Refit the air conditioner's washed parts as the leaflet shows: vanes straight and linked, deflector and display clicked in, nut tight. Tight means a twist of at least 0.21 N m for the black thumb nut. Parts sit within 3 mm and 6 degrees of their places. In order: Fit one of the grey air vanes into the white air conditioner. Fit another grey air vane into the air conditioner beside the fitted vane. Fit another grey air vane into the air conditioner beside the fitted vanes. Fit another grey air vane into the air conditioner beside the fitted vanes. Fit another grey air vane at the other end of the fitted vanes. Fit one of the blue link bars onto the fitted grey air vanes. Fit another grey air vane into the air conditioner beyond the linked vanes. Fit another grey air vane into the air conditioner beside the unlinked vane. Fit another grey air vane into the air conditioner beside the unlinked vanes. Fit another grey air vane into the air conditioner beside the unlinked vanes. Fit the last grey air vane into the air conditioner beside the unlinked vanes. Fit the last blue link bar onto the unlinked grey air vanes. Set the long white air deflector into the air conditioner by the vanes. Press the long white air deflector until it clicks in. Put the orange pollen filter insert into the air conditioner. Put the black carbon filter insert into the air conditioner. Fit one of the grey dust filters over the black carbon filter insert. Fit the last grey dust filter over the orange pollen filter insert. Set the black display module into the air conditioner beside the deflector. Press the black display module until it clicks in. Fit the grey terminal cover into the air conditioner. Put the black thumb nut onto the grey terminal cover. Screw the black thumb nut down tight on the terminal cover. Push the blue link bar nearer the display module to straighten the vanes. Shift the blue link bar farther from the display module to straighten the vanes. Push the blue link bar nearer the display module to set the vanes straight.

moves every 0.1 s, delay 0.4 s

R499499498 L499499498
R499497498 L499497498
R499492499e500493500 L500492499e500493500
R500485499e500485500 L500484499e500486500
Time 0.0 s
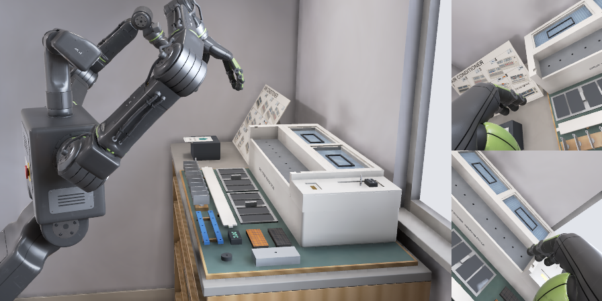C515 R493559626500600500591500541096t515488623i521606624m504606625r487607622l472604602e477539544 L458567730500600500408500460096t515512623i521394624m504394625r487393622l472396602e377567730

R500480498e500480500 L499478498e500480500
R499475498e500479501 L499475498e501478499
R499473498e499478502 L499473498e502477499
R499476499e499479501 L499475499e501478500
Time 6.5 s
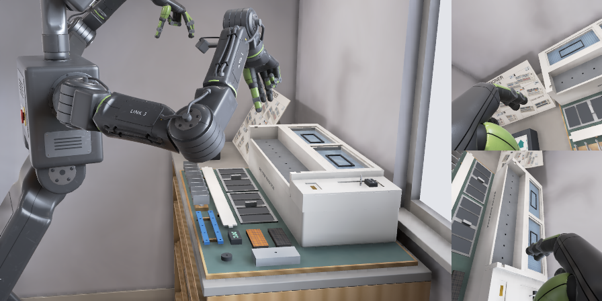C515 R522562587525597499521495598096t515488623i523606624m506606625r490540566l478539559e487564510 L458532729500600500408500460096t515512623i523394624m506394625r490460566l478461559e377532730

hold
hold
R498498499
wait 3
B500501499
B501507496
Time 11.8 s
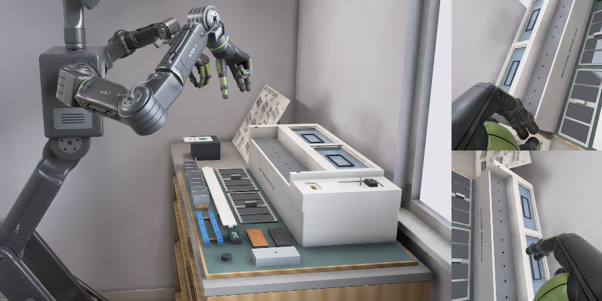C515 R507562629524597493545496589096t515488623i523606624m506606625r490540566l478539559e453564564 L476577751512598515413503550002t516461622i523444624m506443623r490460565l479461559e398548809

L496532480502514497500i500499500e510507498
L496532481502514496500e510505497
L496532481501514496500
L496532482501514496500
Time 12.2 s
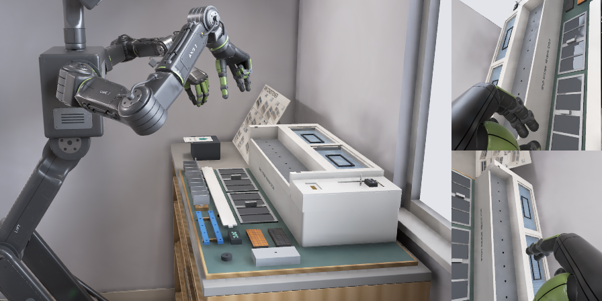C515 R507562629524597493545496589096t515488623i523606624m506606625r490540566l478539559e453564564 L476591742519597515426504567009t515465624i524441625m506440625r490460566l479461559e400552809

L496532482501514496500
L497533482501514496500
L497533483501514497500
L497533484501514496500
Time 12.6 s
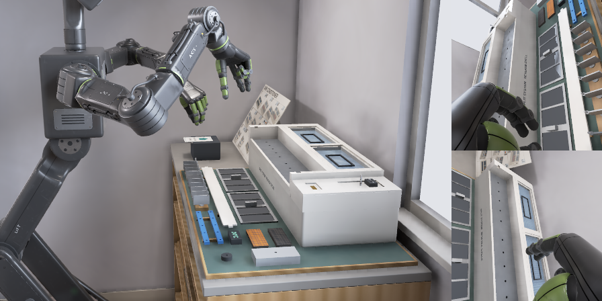C515 R507562629524597493545496589096t515488623i523606624m506606625r490540566l478539559e453565564 L475608732528595513444505583013t515467624i524439625m506439625r490460566l479461559e404556808

L496533484500513496500
L496533485500513496500
L497529488500510497500
L498523492500506499500
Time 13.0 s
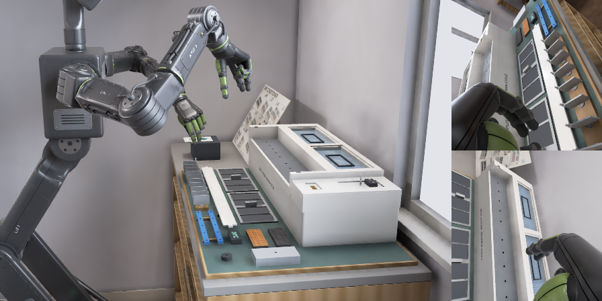C515 R507562629524597493545496589096t515488623i523606624m506606625r490540566l478539559e453564564 L474623724535593508464506593013t515467624i524439625m506439625r490460566l479461559e410561806

L498512496
hold
hold
hold
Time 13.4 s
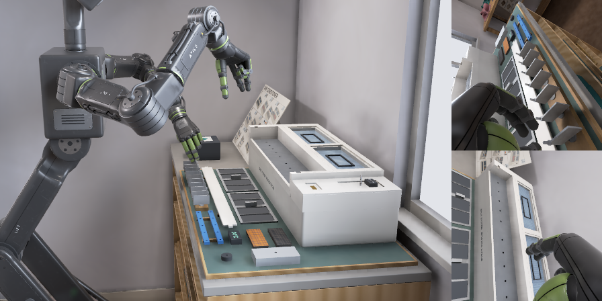C515 R507562629524597493545496589096t515488623i523606624m506606625r490540566l478539559e453564564 L473637717541591502482506598013t515467624i524439625m506439625r490460566l479461559e416568803

hold
L500499500
L499504501499500499500
L498511502498501499500
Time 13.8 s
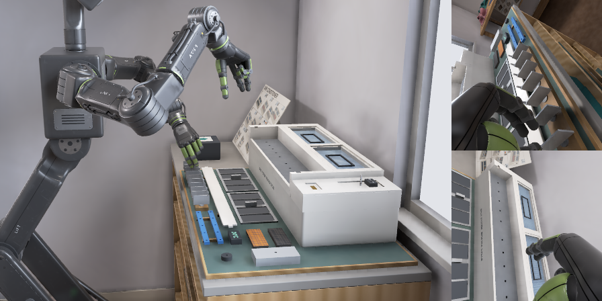C515 R507562629524597493545496589096t515488623i523606624m506606625r490540566l478539559e453564564 L473640716541591501484507598013t515467624i524439625m506439625r490460566l479461559e417570803

L498517503499501499500t500495500i500505500m500505500
L498519502
L498513500i500506500m500505500
L499505500t500496500i500506500m500505500
Lt500496500i500506500m500505500
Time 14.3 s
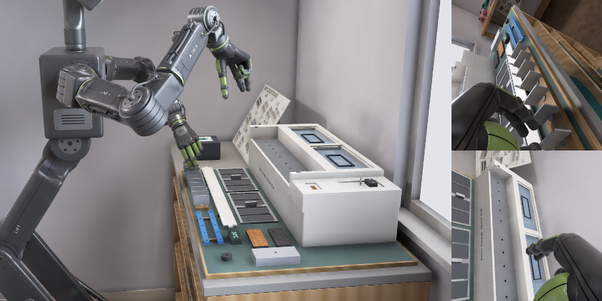C515 R507562629524597493545496589096t515488623i523606624m506606625r490540566l478539559e453564564 L473642716542591499484508598013t515467624i524439625m506439625r490460566l479461559e417572803

Lt500499500i499503500m500502500
L499494500t502483493i497509496m499508495r500500499l500500499
L499485501t505466482i495516491m499515490r500500497l500500497
L504474500t507456471i494522487m498521486e504481501
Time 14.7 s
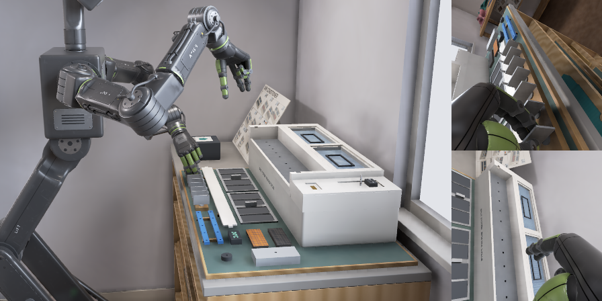C515 R507562629524597493545496589096t515488623i523606624m506606625r490540566l478539559e453564564 L472648717542591499485508598002t515462624i524446626m506445626r490460566l479461559e416575802

L512465498t507459473i495523487m499520487r500500497l501500497e510472499
L523463497i496525486r500500497l501499498
L533466496l501499498
L539470495i493524487r500500497l500500498
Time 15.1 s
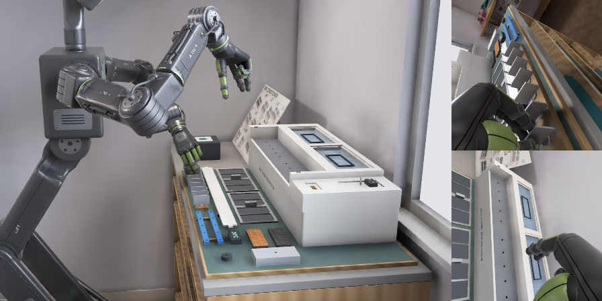C515 R507562629524597493545496589096t515488623i523606624m506606625r490540566l478539559e453564564 L472645717542591499485508598000t515460624i522447626m505448625r490460565l479460558e416573803

L543473495499500500500
L545477496t505460474r500499497l500500498
L546480496
L546482496
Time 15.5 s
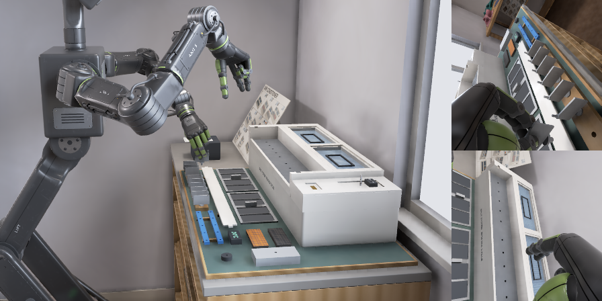C515 R507562629524597493545496589096t515488623i523606624m506606625r490540566l478539559e453564564 L482631716542591499485508598000t516458623i524447625m507448625r490460561l479460555e422561801

L547484496m497521486r499499498l500499499e524504478
L547487496e526508475
L548488495e525512473
L548491496e527511468
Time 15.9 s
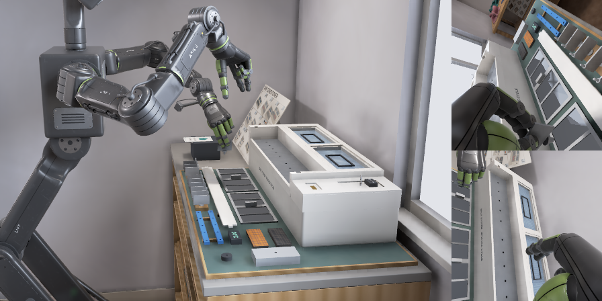C515 R507562629524597493545496589096t515488623i523606624m506606625r490540566l478539559e453564564 L502621714542591499485508598000t516458623i525447625m507448625r491459558l479460553e433555793

L548497496e526514463
L541499497500500499500e523514464
L528507498e516514471
L515508500500500499500e510511481
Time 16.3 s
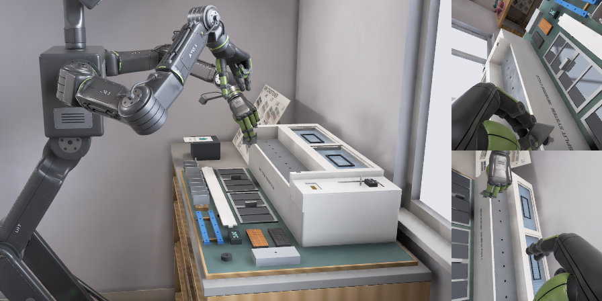C515 R507562629524597493545496589096t515488623i523606624m506606625r490540566l478539559e453564564 L524615712542591499484509598000t516458623i525447625m507448625r490458556l478459552e444558783

L505503501
L499499502
hold
hold
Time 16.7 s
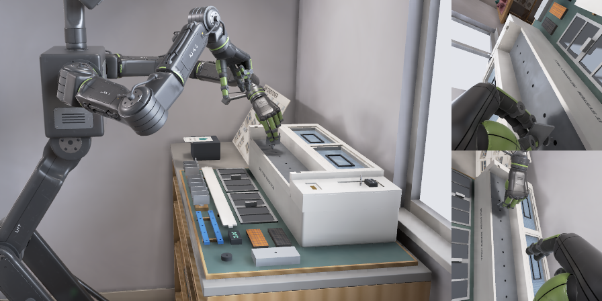C515 R507562629524597493545496589096t515488623i523606624m506606625r490540566l478539559e453564564 L542616710541591499485508598000t516458623i525447625m507448625r490458556l478459551e453564769

hold
hold
L498498501
Lt505461475r500499499l500499499
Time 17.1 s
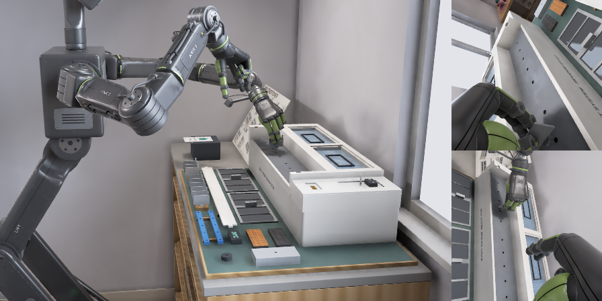C515 R507562629524597493545496589096t515488623i523606624m506606625r490540566l478539559e453564564 L543617710542591498485509598000t516458623i525447625m507448625r490458556l478459551e454565767

L498498502
hold
hold
L499498500499502499500
L499497500498503499500
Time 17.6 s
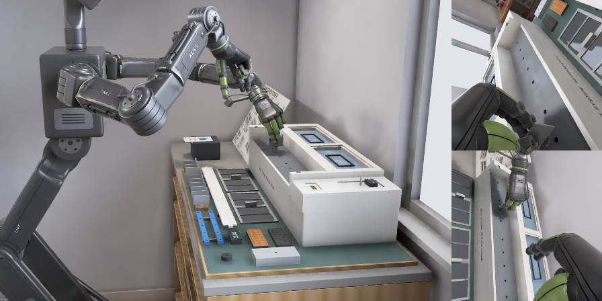C515 R507562629524597493545496589096t515488623i523606624m506606625r490540566l478539559e453564564 L543617711542591499485509598000t516458623i525447625m507448625r490458556l478458551e454565767

L499498501497505499500
L499499502496506498500
L499501502497506498500
L499501502498504498500
